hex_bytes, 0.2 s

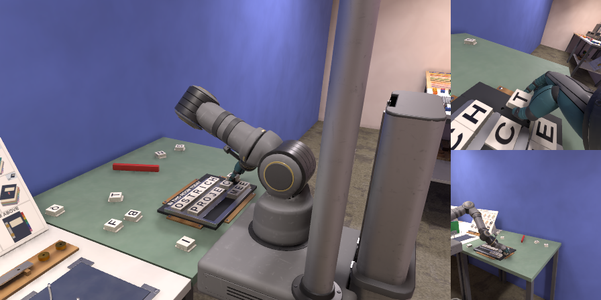R 48 555 1199, -49 84 24, 45 0 89, 21, tips 13 16 105, 12 62 106, 5 37 58. Base. Camera 587, 1 35 93, 100 -3 0

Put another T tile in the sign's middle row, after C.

7EB7C9825800800800BB08007D98037F6825802800800800800800800
